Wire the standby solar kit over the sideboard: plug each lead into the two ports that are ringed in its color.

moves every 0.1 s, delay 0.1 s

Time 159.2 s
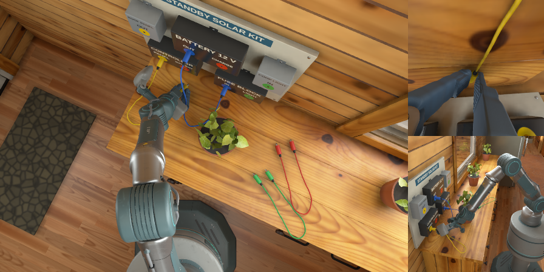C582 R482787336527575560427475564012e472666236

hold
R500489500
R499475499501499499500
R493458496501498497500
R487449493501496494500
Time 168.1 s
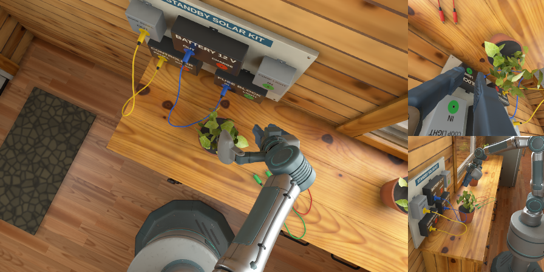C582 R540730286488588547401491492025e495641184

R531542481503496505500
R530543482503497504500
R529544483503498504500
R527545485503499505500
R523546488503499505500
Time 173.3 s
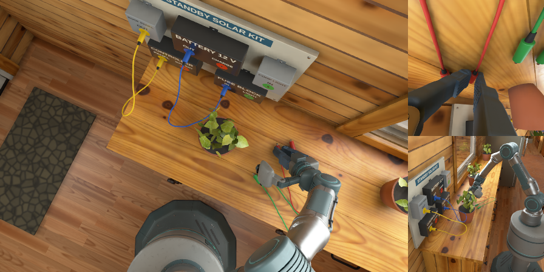C582 R564787279468579552405475479012e535664208

hold
hold
R499489499
R497475498
R493458497500499498500
R487448495500497496500
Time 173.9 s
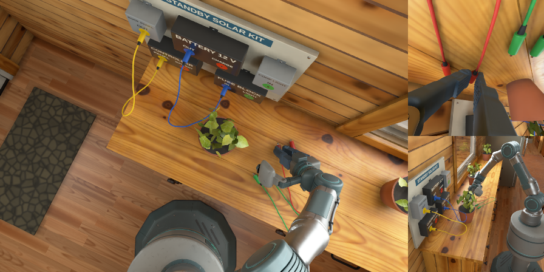C582 R563781278468579552405475479012e533661206

R482442493500496494500
R478441491501495493500
R476442490501495493500
R475442490500495494500
R474442489500495494500
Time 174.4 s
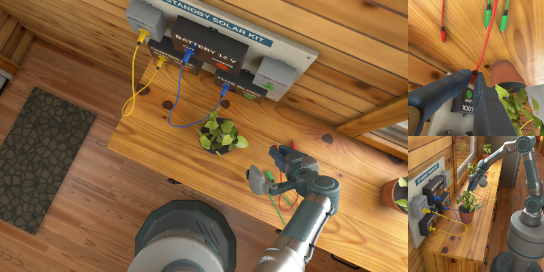C582 R553752274474582550405487472012e512647193

R474442489500495493500
R474443489501495493500
R473443490501494493500
R471444492500494493500
R468445495500495493500
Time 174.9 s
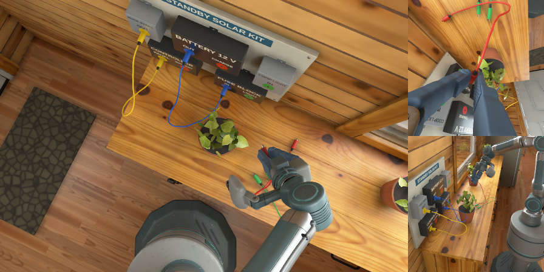C582 R539722269481585549407499464012e490639175

R463449500500498495500
R458454505501500496500
R453462512501504497500
R449469518502508498500
R447478524502510499500
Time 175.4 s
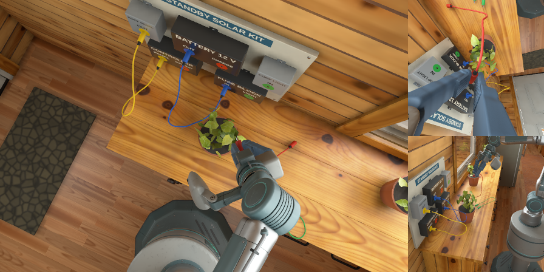C582 R518699272489587549407508465012e478639161

R446486528502510499500
R446494532502511500500
R446497534502511500500
R446499534502510500500
R446500534502510499500
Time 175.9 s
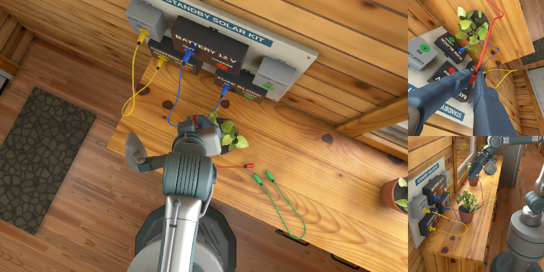C582 R491694288502586552402511485012e481639160

R447501534502510499500
R447501534502511499500
R448503534502511499500
R449508533502510499500
R455519532501509497500
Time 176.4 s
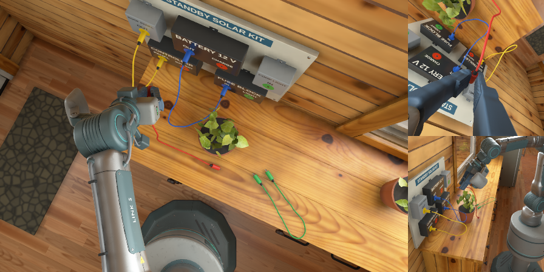C582 R464695307515584552401514505012e479639179

R464531530500509494500
R480545523500509492500
R495554515499509492500
R511558506499509492500
R520559501499509491500
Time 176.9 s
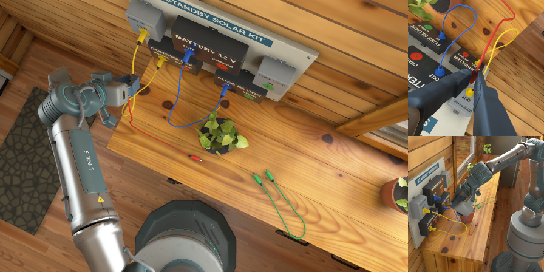C582 R453716320533582547406526521012e467645201

R524558498499509491500
R525557498498509491500
R526556499499507493500
R528555502499505495500
R529551506
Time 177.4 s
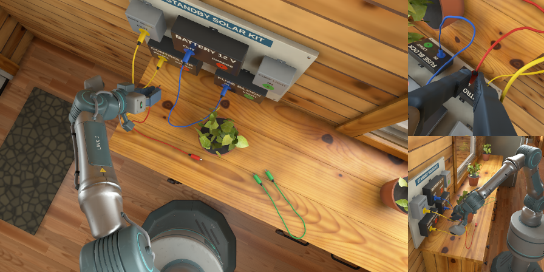C582 R465747320551577539415540534012e463653215

R529544511
R526530515
R521515517
R511504511
R504500503
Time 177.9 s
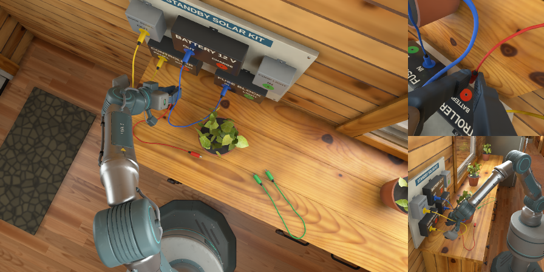C582 R479764327552577538415541534012e465660227

hold
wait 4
R500498499
R500497499
hold
hold
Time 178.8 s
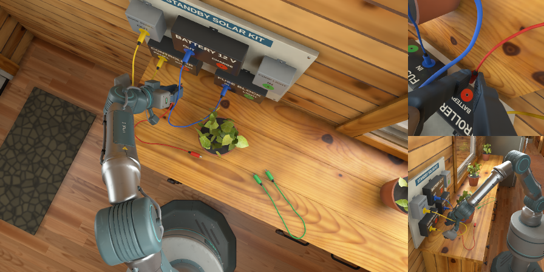C582 R479764328552576538415541534012e465660228

hold
R500495505
R500492513
R500491518499500500500
R502492519
R503494516
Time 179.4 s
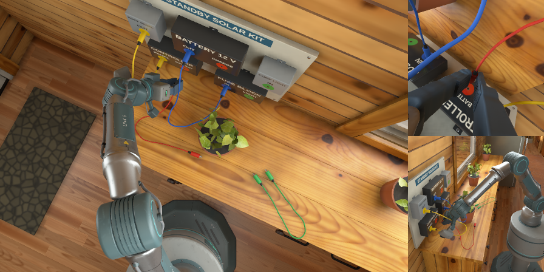C582 R479762333552577537415541534012e465662230

R504496511
R502498505
hold
hold
hold
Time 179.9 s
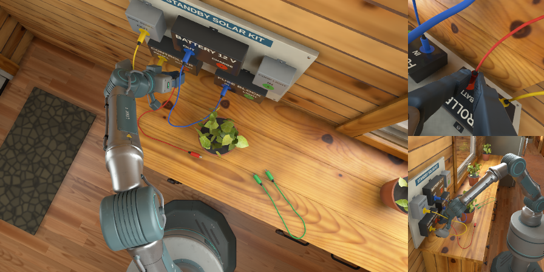C582 R481761338552577537415541534012e466664233

hold
R500499499
R500500501
R501499503
R502499504
R503499505
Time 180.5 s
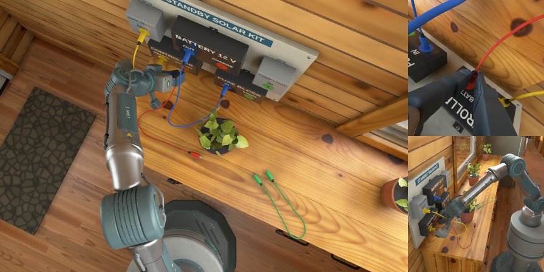C582 R481761339552577537415541534012e466665234

R503499505
R503498506
R503498507
R503498507501499500500
R503498507
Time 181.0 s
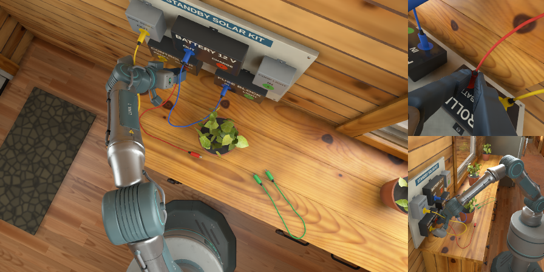C582 R482761341552577536416541534011e466667235

R502498506
R502498505
hold
hold
R502498505
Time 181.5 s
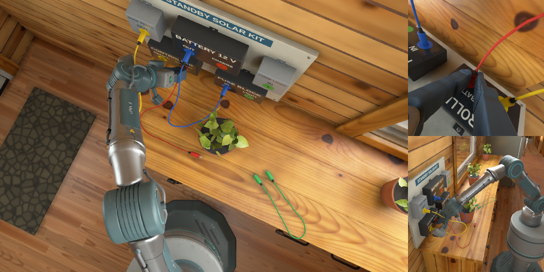C582 R482761341552577536416541534011e466667236

hold
R502498506
R502498505
R500498501
R499498498
R499498497
R499498497
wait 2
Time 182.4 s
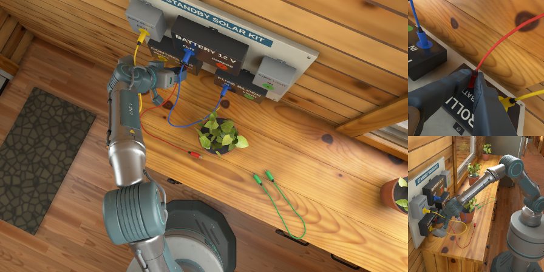C582 R482761341552577538415541534012e466666235

hold
R499498497500500500512
hold
hold
hold
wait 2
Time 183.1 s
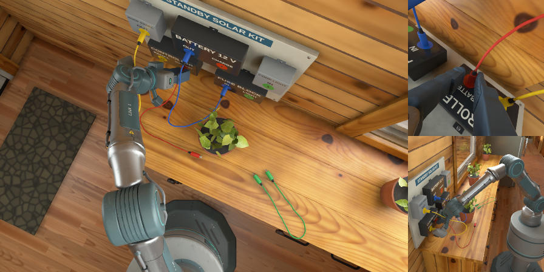C582 R482761341552577538415541534024e466666235

R492494490
R484489479501501501500
R478484465503506503500
R478485455505512505500
R483488449508519508500
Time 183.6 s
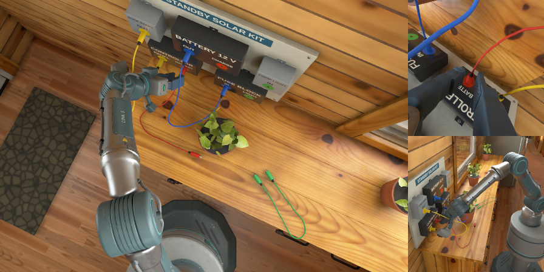C582 R477758333552577538416539537024e464661229

R488492447509524509500
R493495449510527509500
R496497452511529508500
R500498454511529507500
R503500456511529506500
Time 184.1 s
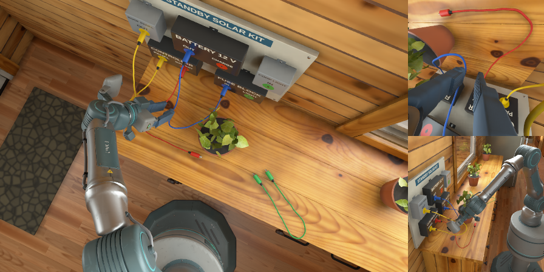C582 R470754308554579530435517574024e463652214

R507502459511529505500
R512504462510530503500
R517507466509530502500
R522510470509530501500
R525514475508530499500
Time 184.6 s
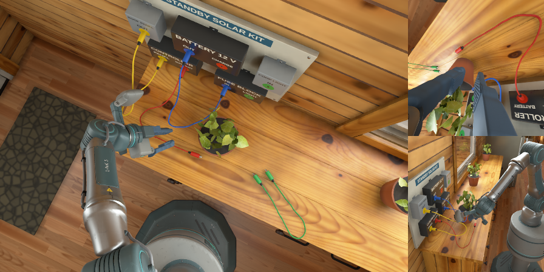C582 R475756288560579515480496598024e465649208

R527519478507530498500
R525527483506529496500
R523531486505528494500
R517531492503522494500
R513526495502515496500
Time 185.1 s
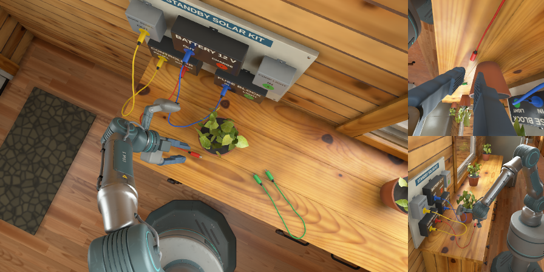C582 R487768278565575492531483594024e465654218

R506515497501508498500
R502504498
hold
hold
hold
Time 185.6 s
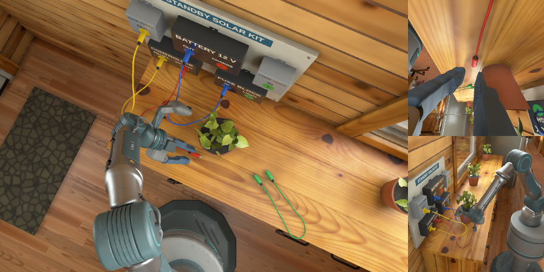C582 R491776277566573483544480588024e465659226

R502506499501497501500
R505514499503495502500
R506519500504495502500
R505520501503496502500
R504517501
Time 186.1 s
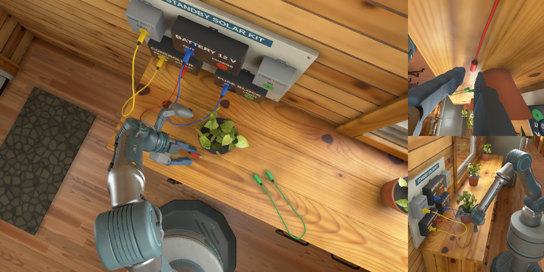C582 R493781277566574489540478589024e465659226

R503512501501499501500
R501506500
hold
R500500499
hold
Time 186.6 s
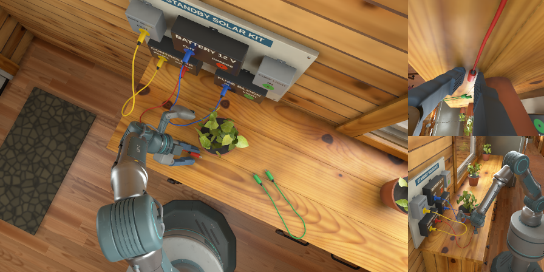C582 R494786278565576491538478590023e465661229

hold
R500501498501500500495
R499501497
hold
R500501499
hold
R500500499500500500500
hold
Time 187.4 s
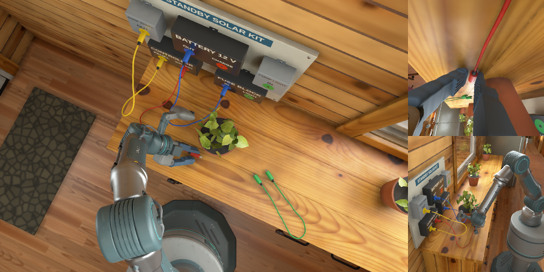C582 R494787277565576492538478590018e465661229

hold
R500500499500500500482
hold
hold
hold
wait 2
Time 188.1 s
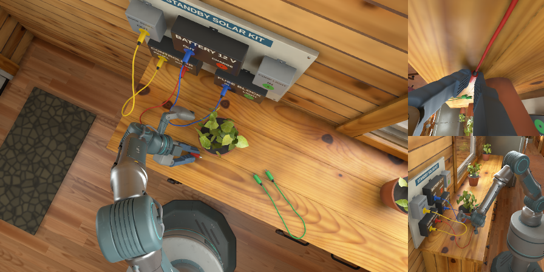C582 R494787277565576491538478590012e465661229

hold
hold
R500489499
R499477499500499501500
R493463500501494504500
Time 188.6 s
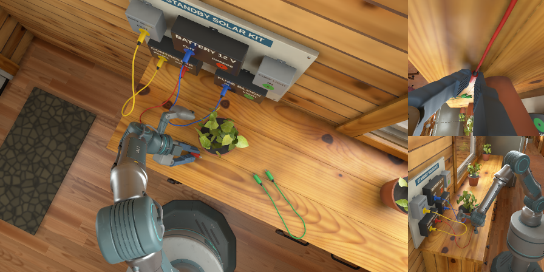C582 R494784277565576492538478590011e466661228

R486456500501488507500
R479454501500481510500
R475457503498476511500
R476458505499474510500
R480458509500473510500
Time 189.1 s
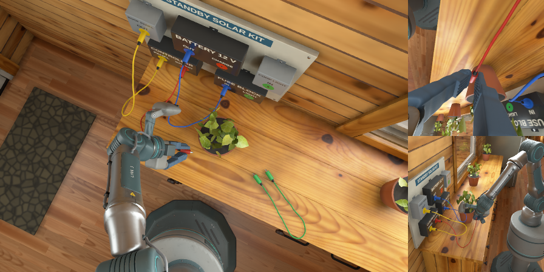C582 R485763279553585509512482598011e470647207

R487457513501472509500
R493456516502472507500
R498456518504472504500
R502456520505472502500
R506456522506471499500
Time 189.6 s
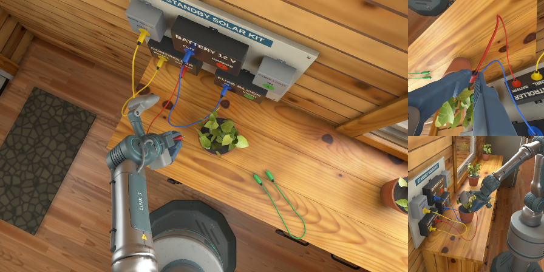C582 R480741287532589533466478591011e477640185

R509457522507472496500
R512457523508473493500
R517459524508474491500
R527472525506476488500
R536488525503479487500
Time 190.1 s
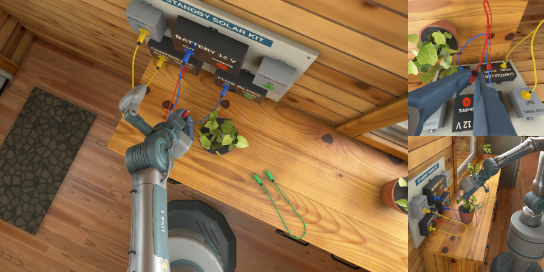C582 R487720299519581556425475561012e481639173

R538504525500483487500
R536512525499487488500
R528512524499491491500
R519508521500494494500
R509502512500497496500
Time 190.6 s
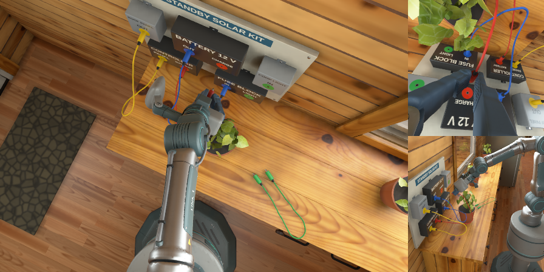C582 R504723312519578560409491540012e483640184

R503500503
hold
hold
hold
hold
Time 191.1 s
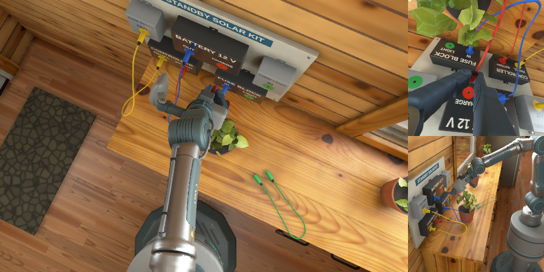C582 R506724315520577560408493539012e484641187

hold
R500494506500499501500
R501491513
R503490518
R504491518500499500500
R504494514
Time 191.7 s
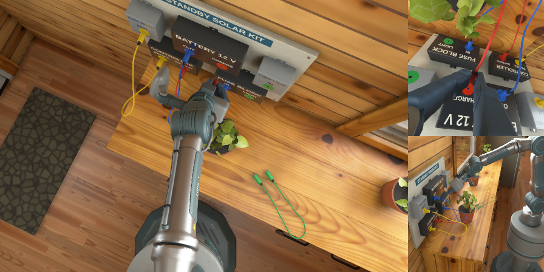C582 R507721319519578560408493538012e484641191

R504496510
R503498505
hold
hold
hold
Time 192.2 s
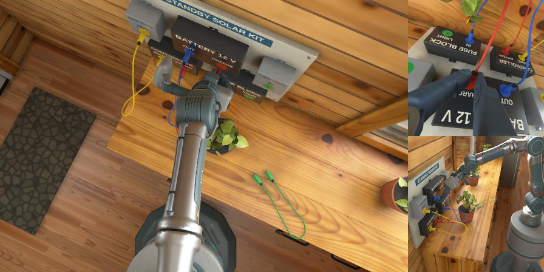C582 R508720325518578560408493537012e485643196

hold
R500497499
R501497500
R502497502
R503498504
R503499505
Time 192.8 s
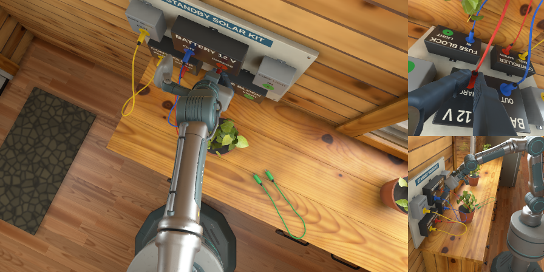C582 R509720325518578560408493537012e485643196

R502499505
R503498506
R503498507
R503498507
R503498506
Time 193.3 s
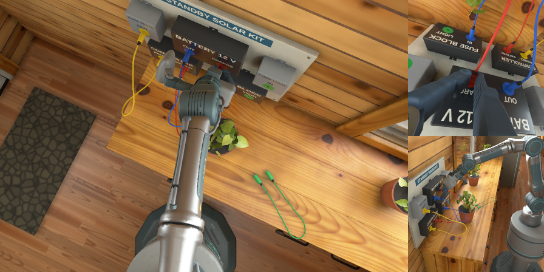C582 R510720328518579559408493538012e486644199

hold
hold
R503498506
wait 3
R501498502
R499498498
R499498497
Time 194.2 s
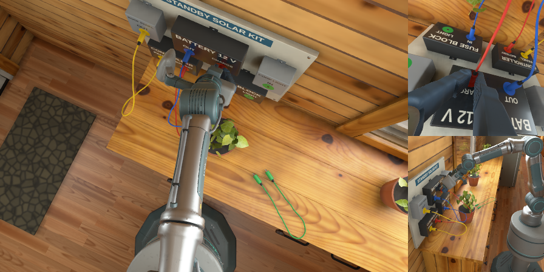C582 R510720328518579559408493538012e486644200

hold
hold
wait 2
R499498497500500500512
hold
hold
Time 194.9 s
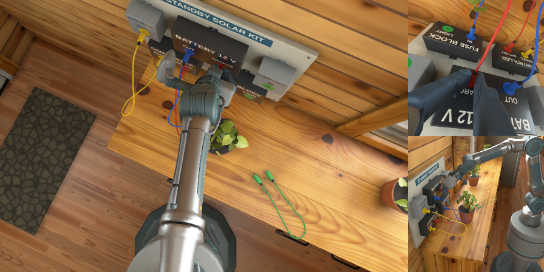C582 R510720328518578560407493537012e486644198

hold
hold
hold
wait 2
R494493489
R489487476500499500500
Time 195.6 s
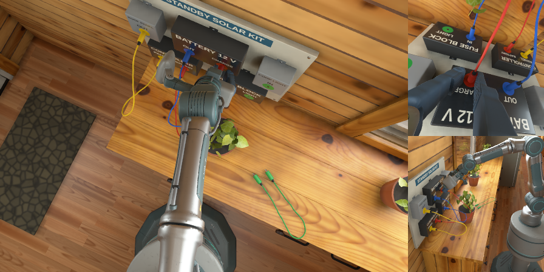C582 R510720327518578560408493537024e486643198

R491481461499496498500
R499481453498493495500
R512485450496492494500
R523489450495492493500
R531494451494492493500
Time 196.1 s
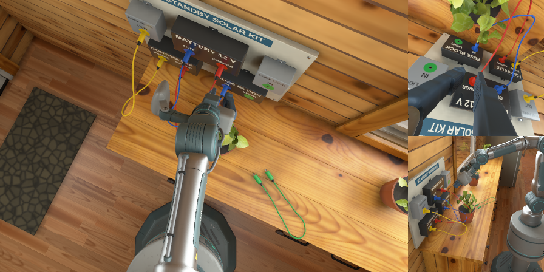C582 R510712306517579559404500528024e484639179

R534498452493491493500
R535506453490490493500
R534514454489489494500
R531524457487488496500
R528531459486487498500
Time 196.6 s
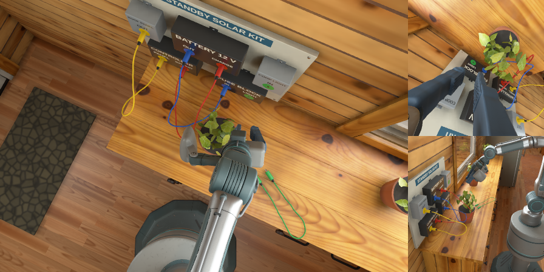C582 R527715282516585550401514509024e481639165

R525537464486485500500
R522540467487485502500
R519543470489485504500
R517544471490485506500
R517545472491485508500
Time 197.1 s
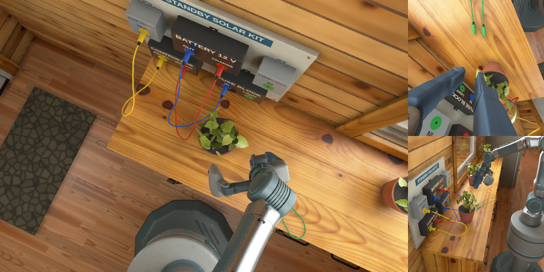C582 R538736265502594534402509480024e485639171

R517546472493486510500
R517547473495487511500
R515547475497488512500
R511548479498490512500
R507548485498491512500
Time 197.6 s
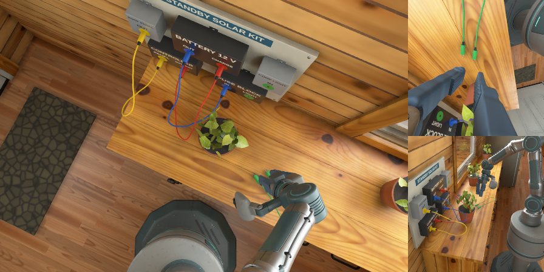C582 R547761252476594523411488457024e502642186

R502541493499492510500
R498531500499493507500
R496516502
R497505501500499501500
R499499499
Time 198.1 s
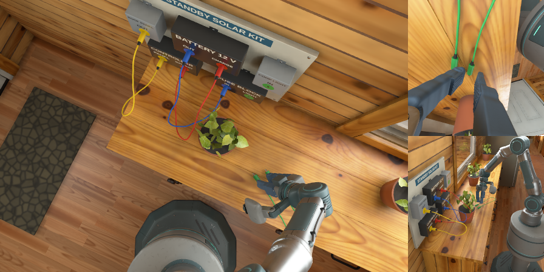C582 R547777250461590518419475447024e520651197

hold
hold
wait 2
R498506502
R496514505499500499500
R494520504
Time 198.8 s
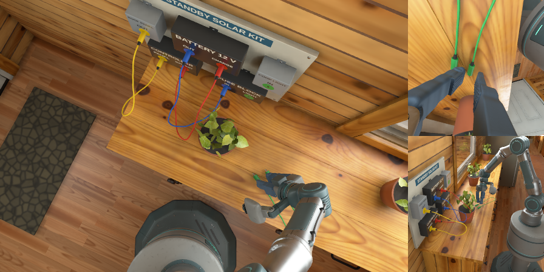C582 R547779251461590518419475448024e521651198

R494520502
R495515500
R496510499
R498505499
hold
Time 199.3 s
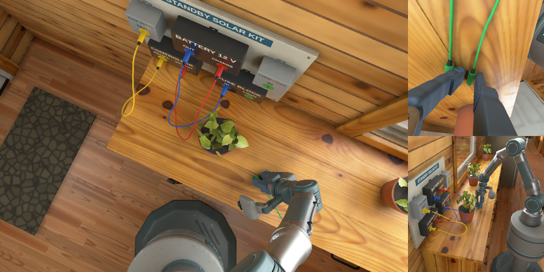C582 R544787252462591517418475448024e524655202

hold
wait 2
R500501500500500501495
hold
R500501500
hold
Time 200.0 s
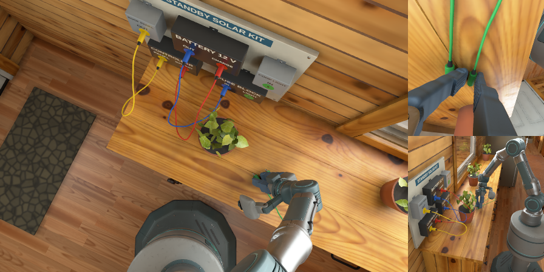C582 R545788252461591517418475448018e524655203

hold
hold
hold
R499500500500500500482
hold
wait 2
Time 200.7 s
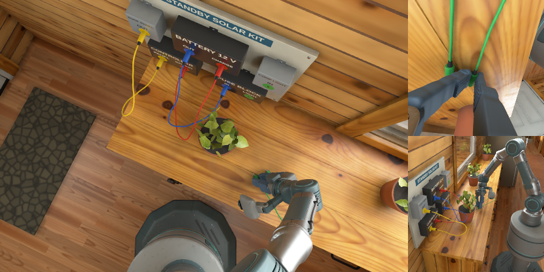C582 R545788252461591517419475448012e525655203

hold
hold
R499488500
R500475501500502501500
R501462504500506504500
R501457507500511508500
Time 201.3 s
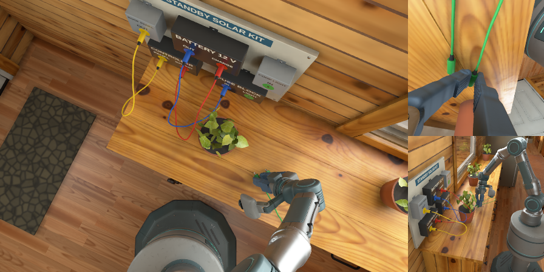C582 R545782253461590518418474450011e522653201

R503457511500514511500
R503460513500516512500
R504463516500516512500
R503464519501516512500
R503466522501516512500
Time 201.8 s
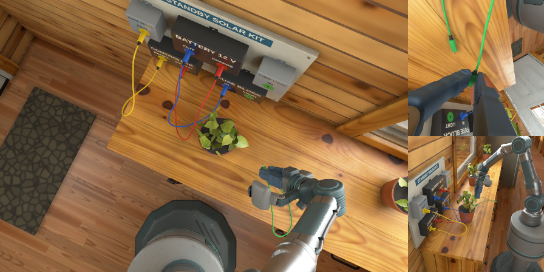C582 R547761259450582529414458472011e519650196

R502468525500517513500
R501471528500517513500
R500474531501516512500
R499478533501516512500
R498481535501517512500
